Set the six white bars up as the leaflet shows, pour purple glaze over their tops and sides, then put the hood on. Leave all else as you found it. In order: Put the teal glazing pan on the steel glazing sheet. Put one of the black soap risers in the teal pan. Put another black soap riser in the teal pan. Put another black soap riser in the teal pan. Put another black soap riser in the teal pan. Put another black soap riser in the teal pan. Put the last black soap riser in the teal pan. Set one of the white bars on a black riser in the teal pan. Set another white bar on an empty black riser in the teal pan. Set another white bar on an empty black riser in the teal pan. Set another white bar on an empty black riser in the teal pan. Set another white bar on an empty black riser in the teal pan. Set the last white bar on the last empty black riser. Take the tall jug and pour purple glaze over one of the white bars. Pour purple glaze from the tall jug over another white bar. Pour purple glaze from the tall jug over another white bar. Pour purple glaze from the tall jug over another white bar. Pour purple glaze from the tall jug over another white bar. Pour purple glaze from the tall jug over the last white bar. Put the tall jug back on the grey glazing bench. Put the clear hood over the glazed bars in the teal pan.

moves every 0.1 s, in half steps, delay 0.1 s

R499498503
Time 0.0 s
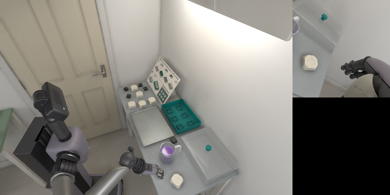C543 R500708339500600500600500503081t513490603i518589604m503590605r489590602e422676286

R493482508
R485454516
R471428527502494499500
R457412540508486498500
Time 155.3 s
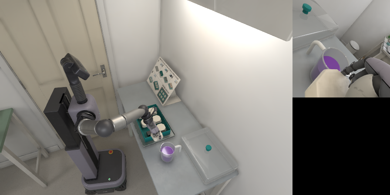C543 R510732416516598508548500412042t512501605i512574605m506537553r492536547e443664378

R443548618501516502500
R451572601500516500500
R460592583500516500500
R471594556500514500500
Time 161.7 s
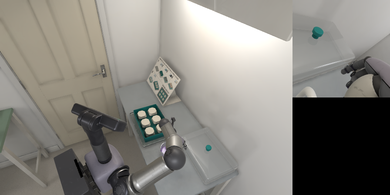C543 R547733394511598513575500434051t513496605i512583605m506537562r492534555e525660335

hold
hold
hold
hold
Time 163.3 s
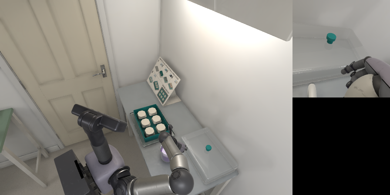C543 R546733390506589545591514461051t513496605i512583605m506537562r492534555e528663310

R490502483536466496500
R490504483536466496500
R490504485539466497500
R490506485539466497500
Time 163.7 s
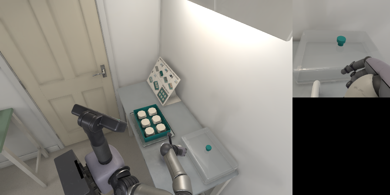C543 R544733387497578563597518483051t513496605i512583605m506537562r492534555e529673293

R490506485536466496500
R490506485536466496500
R493508486536466496500
R494508487538466495500
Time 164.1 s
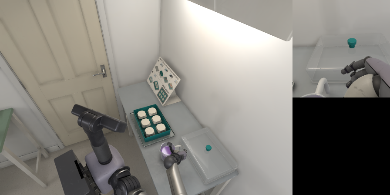C543 R542734385484564576598518506051t513496605i512583605m506537562r492534555e525689277

R494510487538466495500
R494512487537466498500
R495512489535466499500
R496508491530474497500
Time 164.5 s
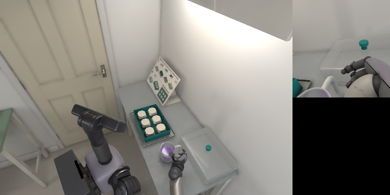C543 R541735383469547582595513528051t513496605i512583605m506537562r492534555e518705267

R499504494522482496500
R498504496516486497500
R499504498514488498500
R499504498513490498500
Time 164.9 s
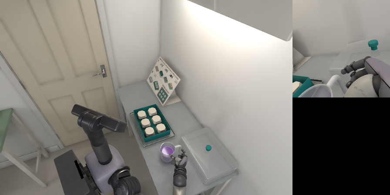C543 R540736381458536584590507542051t513496605i512583605m506537562r492534555e514710265

R501504497513490498500e496516500
R497520488513490498500
R489542481514488498500e449608491
R484560481513488498500e435636498
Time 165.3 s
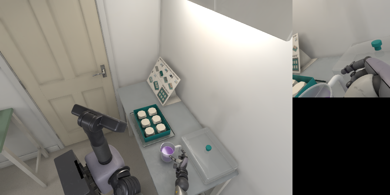C543 R540738380454530583588503547051t513496605i512583605m506537562r492534555e514712264

R483570488e435632509
R488558497e455592513
Re474550510
hold
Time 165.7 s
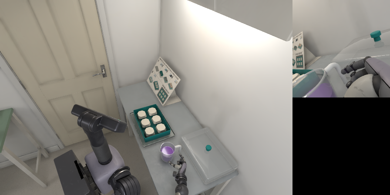C543 R538747377450526583586500552051t513496605i512583605m506537562r492534555e504732264

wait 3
R499500503
hold
Rt500497499i501503499m499500502r500500501
Rt500489497i502512495m499507516r499500510
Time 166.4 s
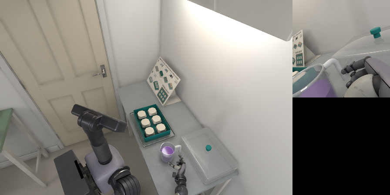C543 R538749377450526582585500552051t513496605i512583605m506537562r492534555e503734265

Rt498480492i504521490m498532533r498515532
Rt500477487i504523487m498559530r497552540
Rt500482487i504517488m496564513r498569525
Ri502509493m501543499r500564502
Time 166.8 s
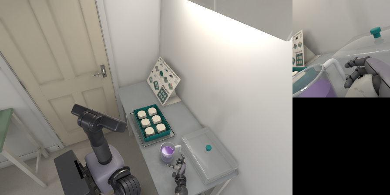C543 R538749377450526582585500552079t512483600i515597599m503551588r491537576e503734265

Rm501522494
Rm502509496r500515492
Rt500501501i500497502m501500501r500499502
R491504513500506500500t500504504i500495504m500495504r500495504
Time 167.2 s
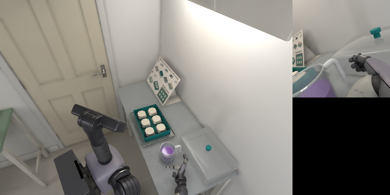C543 R538749377450526582585500552081t512469589i518610590m503607593r490608590e503734265

R480508527500510500500t500504504i500495504m500495504r500495504e518482500
R473512542500510500500t500504504i500496504m500496504r500496503e534476506
R471512547i500496504m500498502e552466515
R472512544t500502501e544478519
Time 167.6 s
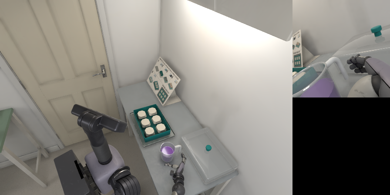C543 R536751381453526584587500549081t512473593i518605594m503604596r490605593e505732265

R476510538t500503501m500499500e523508520
R479508534t500502500i500497501m500498500e492548521
R480508536t500502502i500499500m500499500e473578528
R481510540t500501501i500498501m500499501e458594538
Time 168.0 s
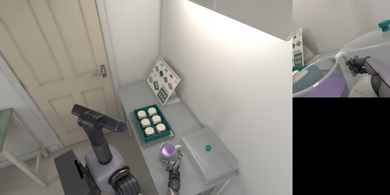C543 R532753387454526585588500548081t512476595i518602597m503602598r490603594e510732269

R485510534t500505503i500496502m500498501
R491506522t501510505i500493503m500496501
Rt500499499i500502498m500501499
hold
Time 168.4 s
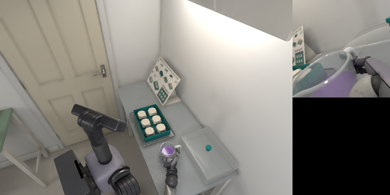C543 R529754393454526585588500548081t512480598i517597599m503600599r490603594e504745274

R499500503500502500500t500494497
Ri500502499
hold
hold
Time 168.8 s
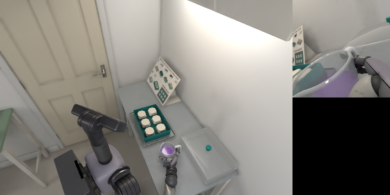C543 R529754393454526585588500547081t513477596i518601596m503602597r490603594e503746274

hold
R498498501
Rt500501500r500499501
Rt500505503i500496503m500496503r500495504
Rr500494504
Rt500504503i500496503m500496503r500494504
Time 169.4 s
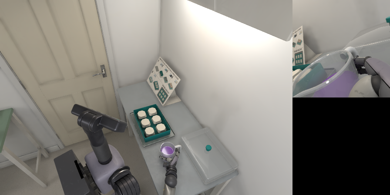C543 R529754393455526585588500547081t513479597i517600598m503600599r490601596e503747274

Rt500503502i500495503m500496503r500493504
Ri500495503m500496503r500494503
Rt500501500i500495503m500495503r500494503
Rt500496498i500495503m500495503r500494502
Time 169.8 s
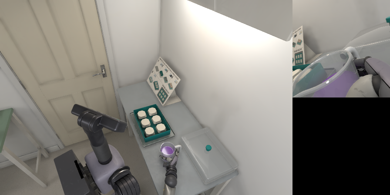C543 R529754393454526585588500547081t513483600i517594601m503595602r490593601e503747274

Rt500495497i500495502m500494502r500495501
Rt500496498i500496502m500495502r500495500
Ri500499500m500495501r500496500
Rm500495501r500496500
